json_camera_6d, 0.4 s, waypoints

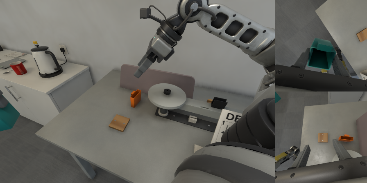R 8 -79 398, -57 58 58, 17 -61 78, 64. L -366 33 279, 0 79 61, 94 -20 26, 58. Base. Head -40 38. Camera 1249, 0 -79 -62
{"right": {"position": [0.008, -0.079, 0.398], "rotation": [-0.806, -0.540, -0.243, 0.171, -0.605, 0.777], "gripper": 0.064}, "left": {"position": [-0.366, 0.033, 0.279], "rotation": [-0.328, -0.580, 0.746, 0.945, -0.205, 0.256], "gripper": 0.058}, "base": [0.000, 0.000, 0.000], "head": [-0.700, 0.664]}

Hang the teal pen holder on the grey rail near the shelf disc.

{"right": {"position": [0.009, -0.079, 0.398], "rotation": [-0.806, -0.540, -0.243, 0.171, -0.605, 0.778], "gripper": 0.064}, "left": {"position": [-0.365, 0.032, 0.279], "rotation": [-0.328, -0.581, 0.745, 0.945, -0.205, 0.256], "gripper": 0.054}, "base": [0.000, 0.000, -0.246], "head": [-0.700, 0.664]}
